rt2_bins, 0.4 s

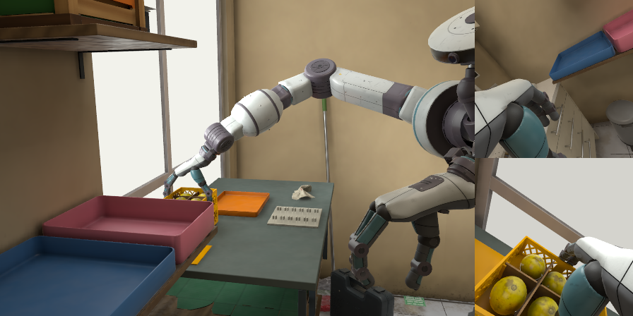R 895 -461 124, 1 -1 -100, 95 -30 1, 119, tips 21 -24 146, 30 139 147, 6 138 150. L 537 488 273, 21 3 -98, -97 -13 -21, 59, tips 21 -18 154, 34 -97 155, 9 -98 155. Base. Camera 788 1089 574, -5 -98 -19, -100 5 -2

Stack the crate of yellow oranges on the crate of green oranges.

0 128 129 126 128 128 128 0 130 117 124 129 141 124 128 140 126 128 128 128 128 128 128 127 128 128 128 128 128 128 128 128 128 128 128 128
